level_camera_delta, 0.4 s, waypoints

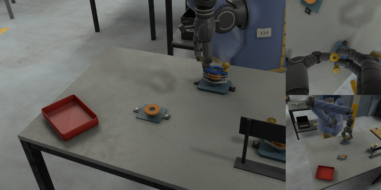R 162 638 1031, 1 100 0, -2 0 100, 15, tips 0 -19 158, 15 19 160, -15 18 160. Base. Camera 773, -5 59 80, 100 8 0

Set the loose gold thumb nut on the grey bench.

R474539422501525501485t500504498i500497499m500496498 B500500500
